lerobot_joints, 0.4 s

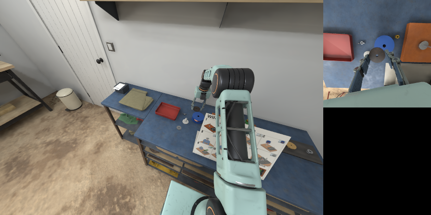R joints -15 55 -7 66 7 58 -7, 658 128 935, 3 1 -100, 26 -97 0, 54. Torso joints 405. Base. Camera -5 165 1543, 65 26 -71, 37 -93 0
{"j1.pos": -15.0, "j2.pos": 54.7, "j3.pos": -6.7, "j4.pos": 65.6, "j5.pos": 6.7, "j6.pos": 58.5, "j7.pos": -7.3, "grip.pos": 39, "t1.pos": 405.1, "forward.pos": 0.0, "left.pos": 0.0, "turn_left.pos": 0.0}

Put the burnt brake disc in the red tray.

{"j1.pos": -22.0, "j2.pos": 59.5, "j3.pos": -4.7, "j4.pos": 59.1, "j5.pos": 5.2, "j6.pos": 59.6, "j7.pos": -5.0, "grip.pos": 32, "t1.pos": 405.1, "forward.pos": 0.0, "left.pos": -0.2, "turn_left.pos": 0.0}
